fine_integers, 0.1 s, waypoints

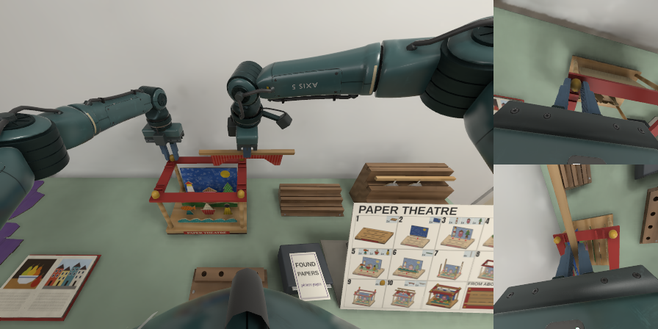R 535 0 305, 28 0 -96, -96 -1 -28, 11. L 632 265 208, 0 0 -100, 1 -100 0, 21. Base. Head 0 41. Camera 113 0 625, 75 0 -66, 0 -100 0
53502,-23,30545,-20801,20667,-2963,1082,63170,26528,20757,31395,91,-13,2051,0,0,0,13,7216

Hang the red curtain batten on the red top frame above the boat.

53450,-99,30527,-20800,20666,-2963,0,63166,26515,20846,31342,-42,6,2892,-4,50,1,122,7101
